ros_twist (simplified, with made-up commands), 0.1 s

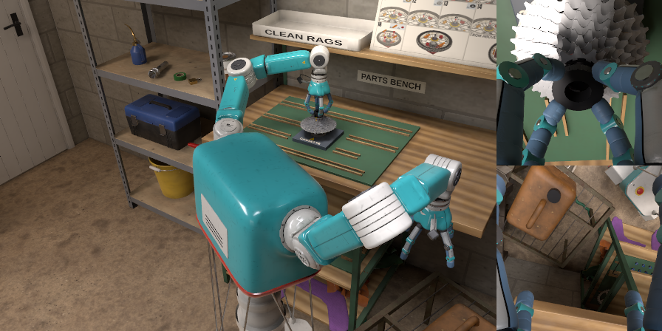R 294 -383 1002, 0 0 -100, 0 100 0, 126, tips 0 -73 123, 72 0 123, 0 72 123, -72 0 123. L 478 381 991, -1 0 -100, 38 93 0, 34, tips 0 22 123, 24 0 123, 0 -25 123, -23 0 123. Base. Camera -417 -983 1824, 33 77 -55, 90 -44 -7

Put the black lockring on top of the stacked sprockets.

right_twist: {linear: {x: 0.000, y: 0.000, z: 0.000}, angular: {x: 0.00, y: 0.00, z: 0.00}}
right_gripper: {position: 0.126}
right_thumb: {thumb_x: 0.000, thumb_y: 0.000, thumb_z: 0.000}
right_index: {index_x: 0.000, index_y: 0.000, index_z: 0.000}
right_middle: {middle_x: 0.000, middle_y: 0.000, middle_z: 0.000}
right_ring: {ring_x: 0.000, ring_y: 0.000, ring_z: 0.000}
left_twist: {linear: {x: -0.001, y: 0.007, z: -0.023}, angular: {x: 0.00, y: 0.00, z: 0.00}}
left_gripper: {position: 0.019}
left_thumb: {thumb_x: 0.000, thumb_y: 0.000, thumb_z: 0.000}
left_index: {index_x: 0.000, index_y: 0.000, index_z: 0.000}
left_middle: {middle_x: 0.000, middle_y: 0.000, middle_z: 0.000}
left_ring: {ring_x: 0.000, ring_y: 0.000, ring_z: 0.000}
cmd_vel: {linear: {x: 0.000, y: 0.000}, angular: {z: 0.00}}
